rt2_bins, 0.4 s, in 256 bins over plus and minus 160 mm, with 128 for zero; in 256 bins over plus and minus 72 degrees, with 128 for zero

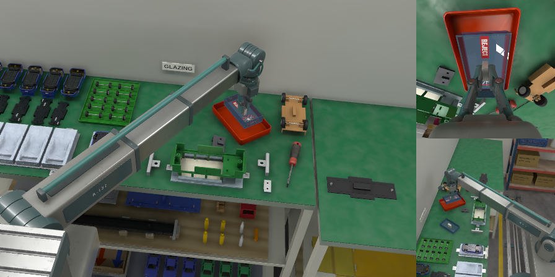R 736 -494 75, 0 0 -100, 58 -81 0, 10. Base. Camera -562 -425 1337, 67 2 -74, 9 -99 5

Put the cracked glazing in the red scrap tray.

0 128 129 104 128 128 128 233 128 128 128
